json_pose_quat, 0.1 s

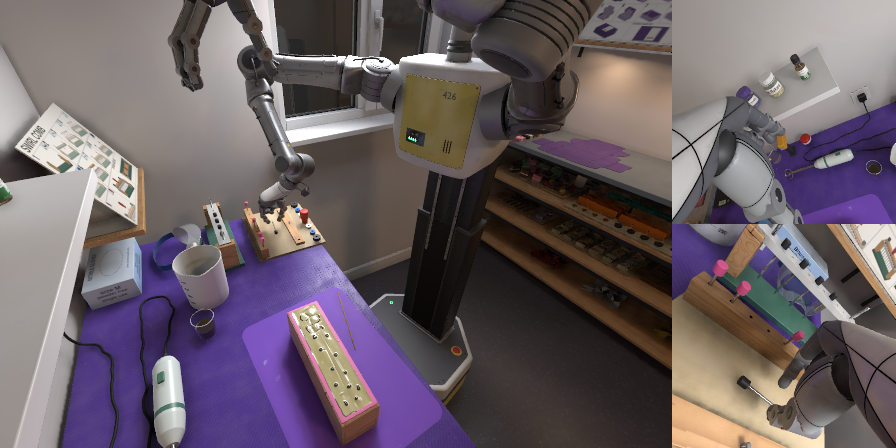R 442 -388 47, -6 -17 -98, 91 -41 1, 11, tips 15 31 134, 16 70 135, 6 47 80, -11 43 71. L 675 -6 606, 0 0 -100, -100 0 0, 104, tips 9 10 133, 25 -112 135, 6 -113 135, -11 -113 131. Base. Camera 893 461 687, -54 -61 -58, -74 67 -1
{"right": {"position": [0.442, -0.388, 0.047], "rotation": [0.054, 0.836, 0.542, -0.071], "gripper": 0.011, "thumb": [0.015, 0.031, 0.134], "index": [0.016, 0.070, 0.135], "middle": [0.006, 0.047, 0.080], "ring": [-0.011, 0.043, 0.071]}, "left": {"position": [0.675, -0.006, 0.606], "rotation": [0.000, -0.707, 0.707, 0.002], "gripper": 0.104, "thumb": [0.009, 0.010, 0.133], "index": [0.025, -0.112, 0.135], "middle": [0.006, -0.113, 0.135], "ring": [-0.011, -0.113, 0.131]}, "base": [0.000, 0.000, 0.000]}

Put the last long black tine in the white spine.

{"right": {"position": [0.445, -0.382, 0.047], "rotation": [0.082, 0.829, 0.542, -0.115], "ring": [-0.011, 0.044, 0.071]}, "left": {"rotation": [0.000, -0.707, 0.707, 0.001]}}
